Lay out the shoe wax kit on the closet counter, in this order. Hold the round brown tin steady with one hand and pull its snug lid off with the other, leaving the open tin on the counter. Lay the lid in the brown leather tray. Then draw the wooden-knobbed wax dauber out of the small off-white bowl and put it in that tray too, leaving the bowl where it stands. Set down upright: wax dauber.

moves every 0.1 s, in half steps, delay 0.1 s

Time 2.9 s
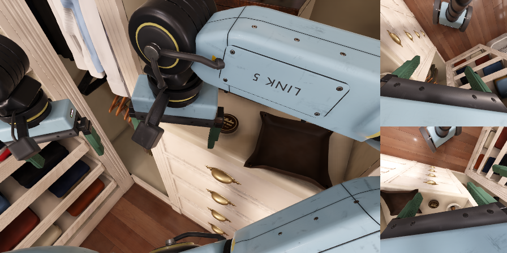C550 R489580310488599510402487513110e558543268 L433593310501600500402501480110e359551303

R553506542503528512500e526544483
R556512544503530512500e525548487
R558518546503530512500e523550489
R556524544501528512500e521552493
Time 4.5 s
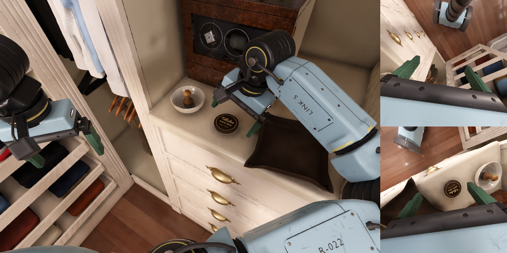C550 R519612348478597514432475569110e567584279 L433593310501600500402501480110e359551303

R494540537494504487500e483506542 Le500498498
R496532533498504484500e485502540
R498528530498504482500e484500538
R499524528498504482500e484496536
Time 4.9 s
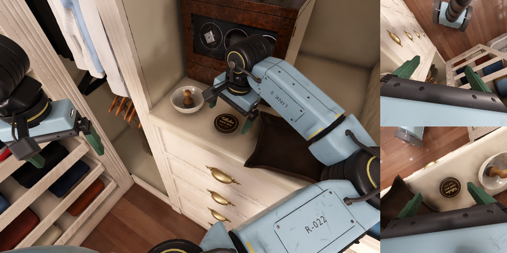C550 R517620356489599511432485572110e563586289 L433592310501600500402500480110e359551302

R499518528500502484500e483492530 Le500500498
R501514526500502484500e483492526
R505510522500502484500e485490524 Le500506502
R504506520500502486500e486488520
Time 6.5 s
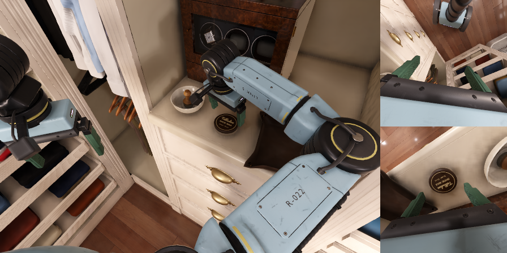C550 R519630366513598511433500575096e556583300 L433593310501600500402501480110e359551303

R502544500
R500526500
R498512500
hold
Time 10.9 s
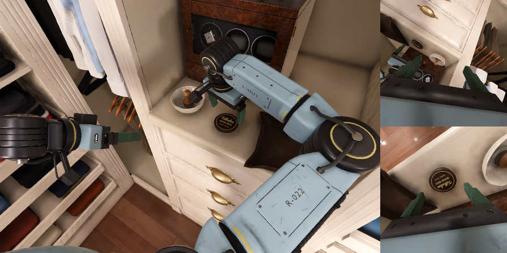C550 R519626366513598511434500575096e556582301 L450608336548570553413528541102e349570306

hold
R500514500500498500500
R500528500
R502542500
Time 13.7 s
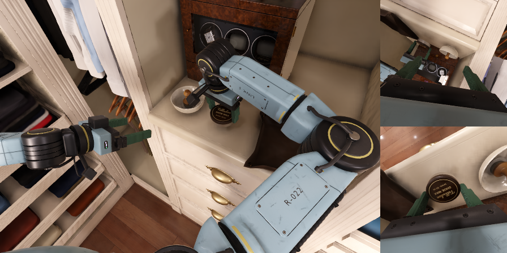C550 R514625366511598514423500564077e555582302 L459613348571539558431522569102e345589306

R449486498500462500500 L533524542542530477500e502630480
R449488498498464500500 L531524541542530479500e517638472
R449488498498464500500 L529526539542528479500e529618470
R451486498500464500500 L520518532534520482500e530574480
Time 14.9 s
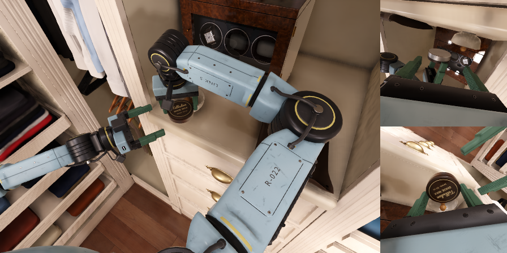C550 R482617365498598518401500489077e544578313 L467621359590500543457500590102e352619300

R471492497500480502500
R486496500500490502500
L500500500
hold
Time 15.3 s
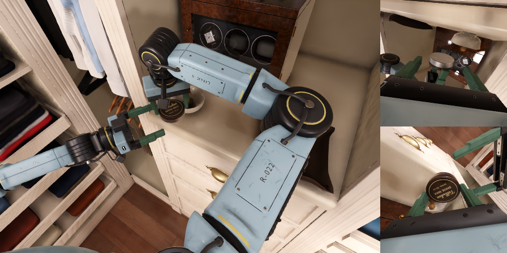C550 R477616364496598517403500476077e541578316 L467621359590500543457500590102e352620300

hold
L515498506500500500494
L532498512
L550498518
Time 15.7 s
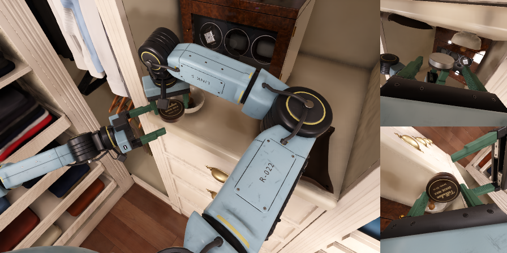C550 R477616364496598517403500477077e541578316 L469620360590500543457500590096e353619301

L557498523
L547498519
L530500513
L513500507
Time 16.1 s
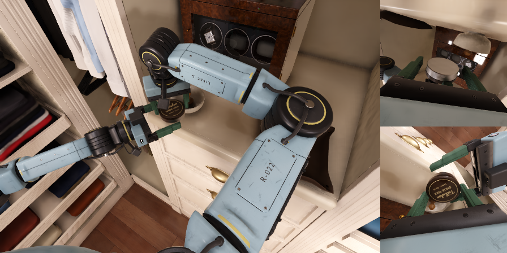C550 R477616364496598517403500477077e541578316 L480620364590500543457500590096e365617304

hold
hold
L500498500502500500460
L500500500500500500460
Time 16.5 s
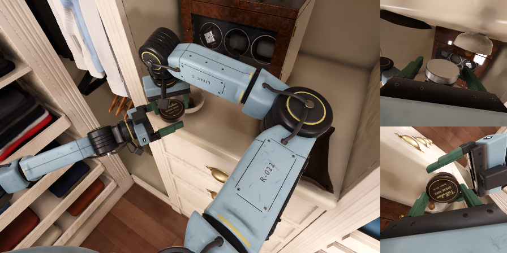C550 R477616364496598517403500477077e541578316 L481620365590500543457500590095e366617304

L500500500500500500460
L500500500500500500460
L500500500500500500490
L500500500500500500490
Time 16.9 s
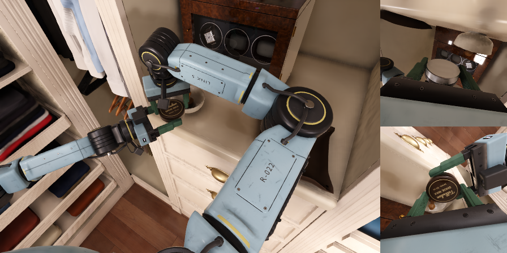C550 R477616364496598518403500477077e541578316 L481620365590500543457500590075e366617304

L500500500500500500490
hold
hold
hold
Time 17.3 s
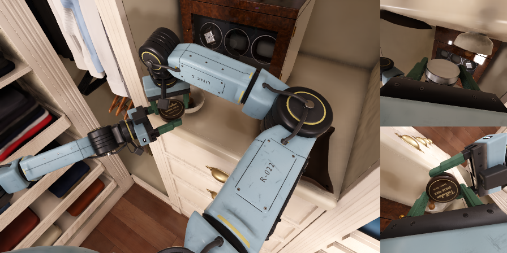C550 R477616364496598518403500477077e541578316 L481620365590500543457500590075e366617304

hold
R500496498
R500490500
R500482500 L498500502
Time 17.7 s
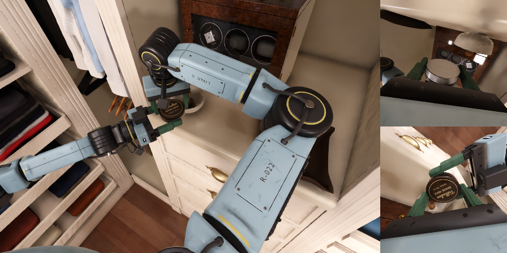C550 R477616364496598518403500477077e541578316 L481620365591500543457500591075e366617304

R500474500
R500476498
R500480500
R500488500500500498500
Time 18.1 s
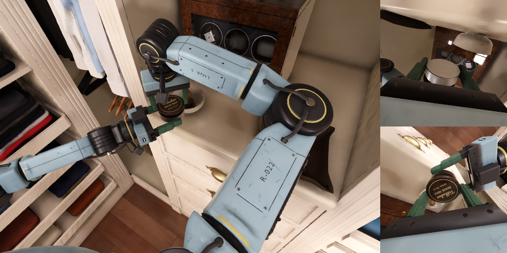C550 R477610364496598517403500476077e540576316 L481620365590500543457500590075e366617304

hold
hold
hold
R522500512
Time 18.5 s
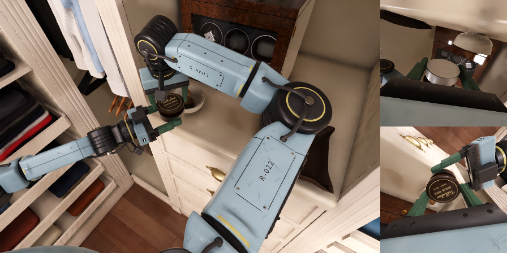C550 R477610364496598517403501476077e540576317 L481620365590500543457500590075e366617304

R543500523
R565500535500502500500
R573502542500508500500 L502500500
R567508536500518500500
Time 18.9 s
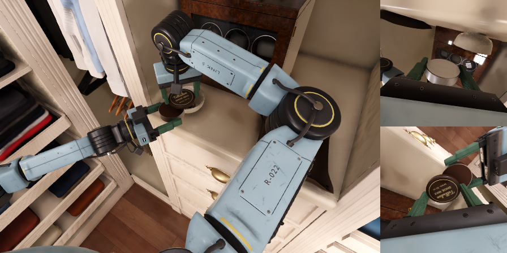C550 R488610370496598517403500478077e543576314 L481620365590500543457500590075e366617304

R552514528500526500500
R541520523500532500500
R534522518500536500500
R532522516502538500500
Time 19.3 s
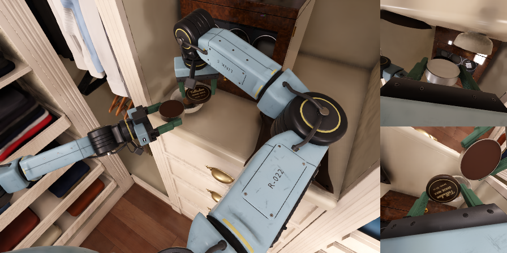C550 R498613376499599517400500498077e545578312 L481620365590500543457500590075e366617304

R532520518502538498500
R534522518500538498500
R532522516500536500500
R532522516500536500500
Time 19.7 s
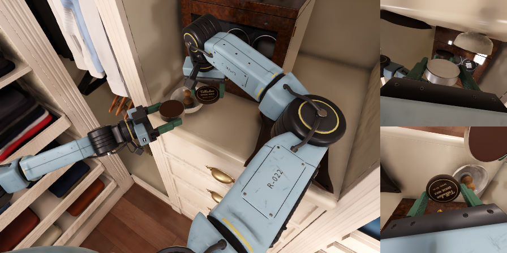C550 R506618380505598517404500527077e545580312 L481620365590500543457500590075e366617304

R534520516500538500500
R534522516500538500500
R532522516500536500500e498500500
R532522516500536500500
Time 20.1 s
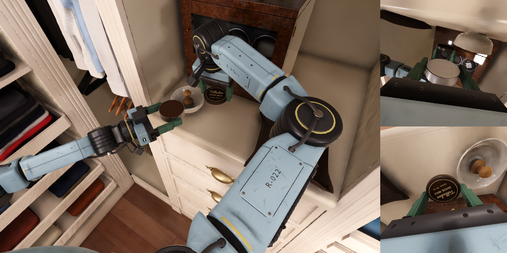C550 R514623384509599514417500555077e545581313 L481620365590500543457500590075e366617304

R532522518502536500500
R530532517502532498500
R526544513500524498500
R521556510500512500500
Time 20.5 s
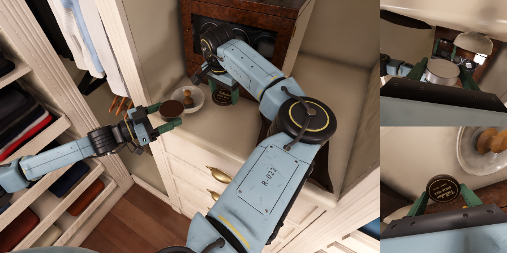C550 R520629388513598512431500572077e544582314 L481620365590500543457500590075e366617304

R515562508
R508550503
R502530502500500500500
R500514500
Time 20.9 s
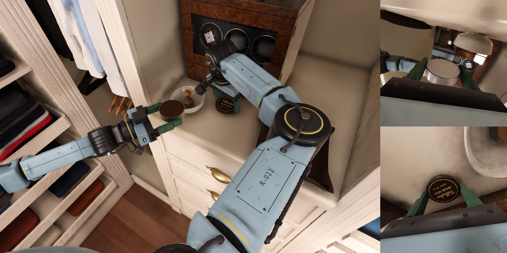C550 R522640389513599512433500574077e544587314 L481620365590500543457500590075e366617304

R500508500500500500513
hold
hold
hold
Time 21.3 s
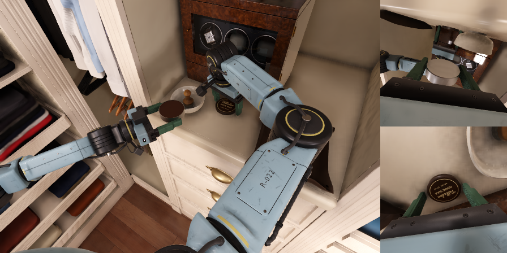C550 R523640389512598512433499574089e544587314 L481620365590500543457500590075e366617304

hold
hold
R498490502
R496472502498500498505
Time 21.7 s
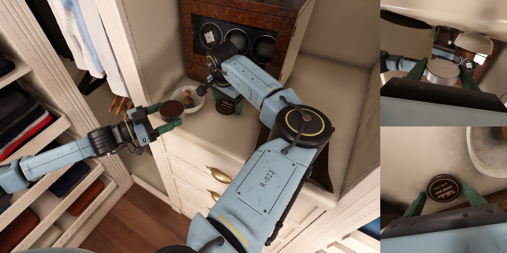C550 R522640389512599512433500574090e544587314 L481620365590500543457500590075e366617304

R494450501500496498500
R489438495500490500500
R480448488500480500500
R472464487500472500500
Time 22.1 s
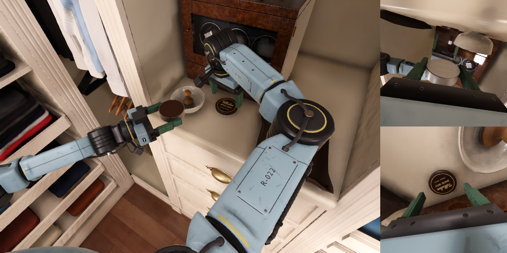C550 R521630388512598513429500571094e544584314 L481620365590500543457500590075e366617304

R470474485498468500500
R468474484498464500500
R466474484500464500500
R466474484500464500500
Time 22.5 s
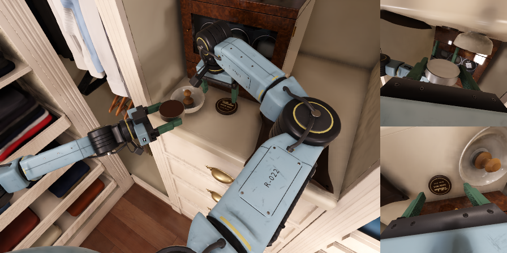C550 R513623384509598515412500548094e545581313 L481620365590500543457500590075e366617304

R468476484498464500500
R466476484498466500500
R466474484500466500500
R466474482500464500500
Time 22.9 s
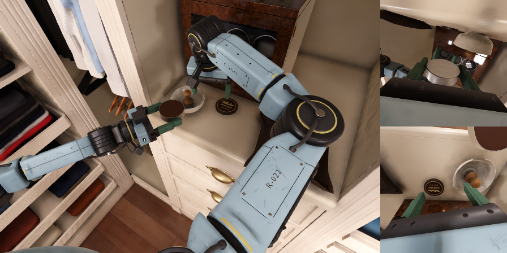C550 R507618381505599516403501526094e545580313 L481620365590500543457500590075e366617304

R468476482498466500500
R468476484498466500500e498486500
R466474484500464502500
R464476482500466502500
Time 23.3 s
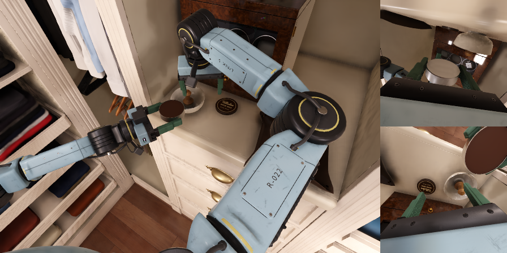C550 R499612377500599517400501496094e545577313 L481620365590500543457500590075e366617304

R457480479498470500500
R449484474498476500500
R435492465500486500500
R427498460500492500500
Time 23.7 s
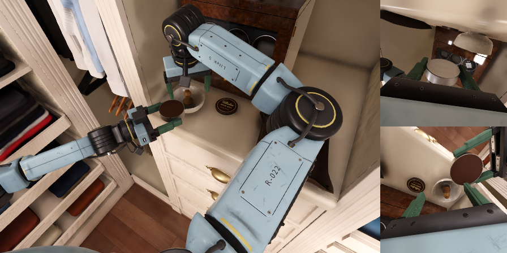C550 R490609372497599516402500479094e543576314 L481620365590500543457500590075e366617304

R435500463
R453502473
R474502487
hold
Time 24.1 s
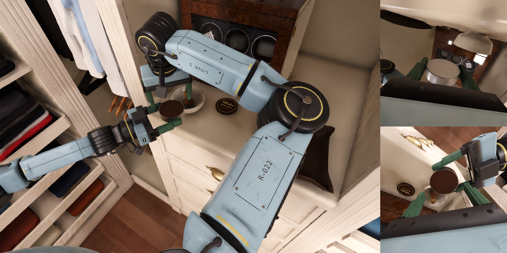C550 R477609365497599516403501477094e539576317 L481620365590500543457500590075e366617304

hold
hold
R504524498
R505544495502500502500
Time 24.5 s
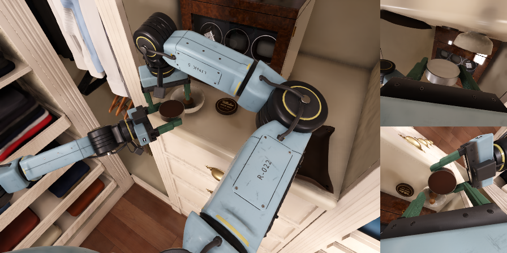C550 R477611365497599516403500477094e539577317 L481620365590500543457500590075e366617304

R504544496
R502530498
R500516500
hold
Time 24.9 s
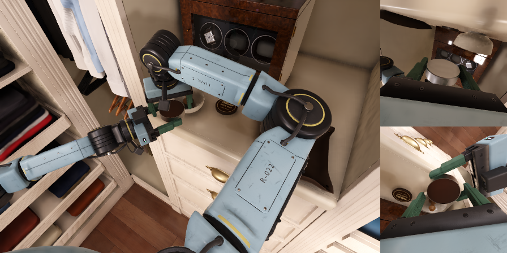C550 R478618364496598517403500477094e541579316 L481620365590500543457500590075e366617304

hold
R500500500500500500460
R500500500500500500460
R500500500500500500460
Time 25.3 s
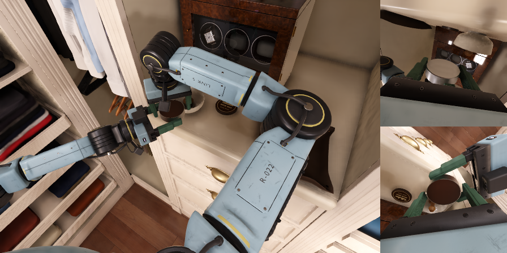C550 R477618364496598517403500477076e541580316 L481620365590500543457500590075e366617304

R500500500500500500460
R500500500500500500490
R500500500500500500490
R500500500500500500490
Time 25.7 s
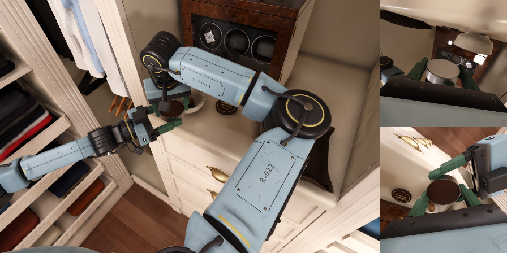C550 R477618364496598517403500477075e541580316 L481620365590500543457500590075e366617304

hold
hold
hold
hold
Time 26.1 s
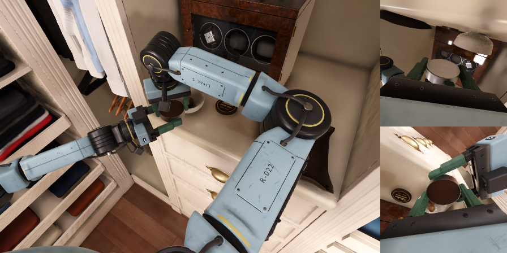C550 R477618364496598517403500477075e541580316 L481620365590500543457500590075e366617304

L500500500500500500525
hold
hold
hold
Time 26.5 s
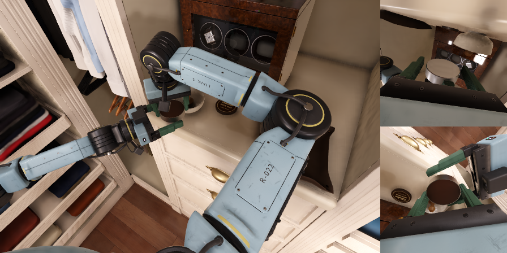C550 R478618364496598517403500477075e541580316 L481620365590500543457500590098e366617304

hold
hold
R504496502 L494500497500500500510
R515492506 L483500492
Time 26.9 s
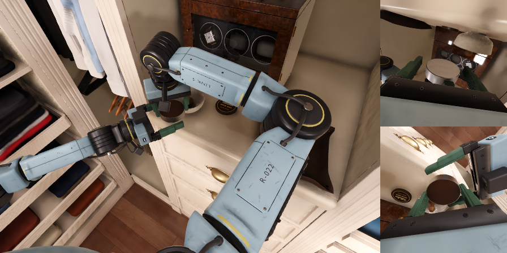C550 R478618364496598517403500477075e541580316 L480620365590500543457500590102e365617304

R525488509500504500500 L466502484
R536488512500508500500e514490486 L451504476
R539494509500516500500 L440504473
R539504503500526500500 L438504471e436520473
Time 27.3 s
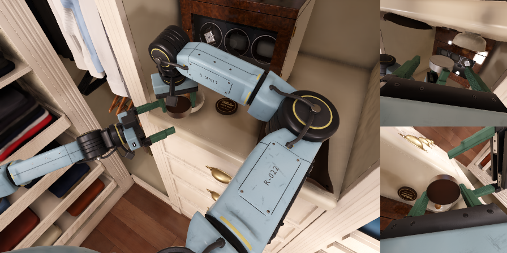C550 R484616367496598517402500481075e543579314 L472621361590500543457500590110e358619302

R538512500500534498500 L447504474e447518476
R538514500500536498500 L461504480e460508483
R538514500500534500500 L479502490
R538514500500536500500 L491502495
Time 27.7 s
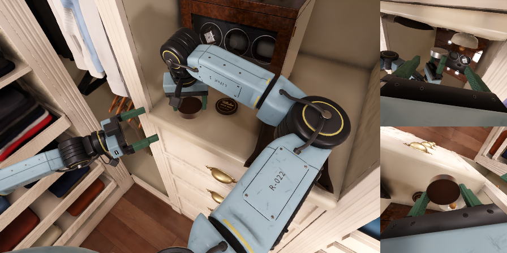C550 R492618367501599517400500505075e547579311 L462621356590500543457500590110e347622297

R538516498502536500500
R536516498502536500500
R536514498500536500500
R538514498500536500500
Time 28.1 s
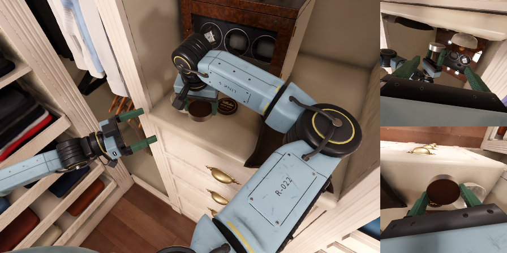C550 R500622366505598517405500532075e550581308 L462621356590500543457500590110e346622297

R538514498500534500500
R538514498500534500500
R536514498500534498500
R538514498500536498500
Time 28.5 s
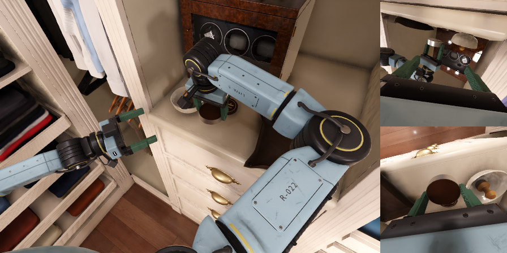C550 R509625366510598514419500558075e553582304 L462621356590500543457500590110e346622297

R536518498500534500500
R536524498500528500500
R534536498500520500500
R528550499
